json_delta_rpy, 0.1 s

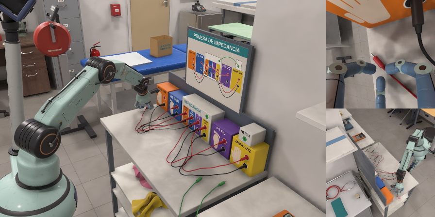R 611 426 881, 32 38 -87, -55 -67 -50, 20, tips 0 -18 132, 16 9 133, -16 9 132. Camera -59 -963 1677, 44 77 -47, 87 -49 1

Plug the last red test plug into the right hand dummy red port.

{"arm": {"position": {"x": 0.5, "y": 1.5, "z": -4.0}}}
